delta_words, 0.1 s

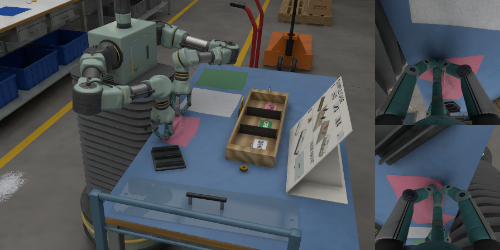R -78 813 1350, 6 98 18, -70 -9 71, 2, tips 0 -10 148, 8 5 148, -7 4 149. L -24 812 1544, -5 98 -19, 97 10 24, 3, tips 0 9 148, 8 -5 149, -8 -5 149. Base. Camera 831, 1 49 87, 100 -1 0

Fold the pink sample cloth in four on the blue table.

R up 9 open 15t500525484i469482475m528483474 L up 10 open 46t500465474i460523460m541524458 B500500500
